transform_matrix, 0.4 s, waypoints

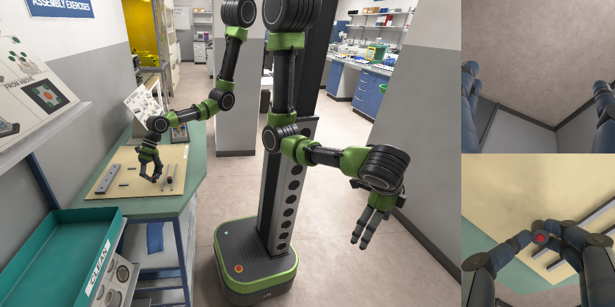R 532 8 55, 0 0 -100, -74 -67 0, 12, tips 0 -15 145, 12 14 146, -12 14 147. L -59 577 169, -4 6 -100, -95 -33 2, 126, tips 0 75 145, 12 -74 147, -12 -74 147. Base. Camera 447 871 649, -26 -82 -51, -96 29 2
right matrix: 0.674 -0.739 -0.003 0.532 -0.739 -0.674 0.003 0.008 -0.005 0.000 -1.000 0.055; gripper: 0.012; thumb: 0.000 -0.015 0.145; index: 0.012 0.014 0.146; middle: -0.012 0.014 0.147
left matrix: 0.323 -0.945 -0.044 -0.059 -0.944 -0.326 0.058 0.577 -0.069 0.023 -0.997 0.169; gripper: 0.126; thumb: 0.000 0.075 0.145; index: 0.012 -0.074 0.147; middle: -0.012 -0.074 0.147
base: 0.000 0.000 0.000

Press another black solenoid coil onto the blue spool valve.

right matrix: 0.674 -0.739 -0.004 0.516 -0.739 -0.674 0.002 -0.031 -0.005 0.002 -1.000 0.125; gripper: 0.000; thumb: 0.000 -0.004 0.141; index: 0.012 0.005 0.143; middle: -0.012 0.004 0.143
left matrix: 0.324 -0.945 -0.043 -0.059 -0.944 -0.326 0.060 0.577 -0.070 0.021 -0.997 0.169
